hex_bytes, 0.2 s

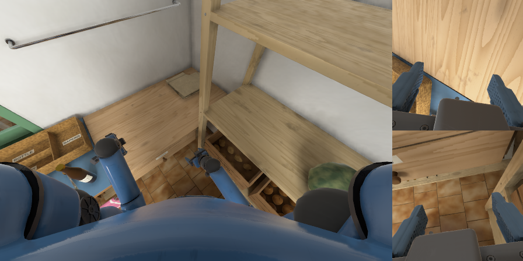R -16 803 321, -43 72 55, 79 0 62, 94. L -411 643 313, -35 82 46, 50 57 -65, 93. Base. Head 0 58. Camera 1592, 0 85 53, 100 0 0

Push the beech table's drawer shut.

done
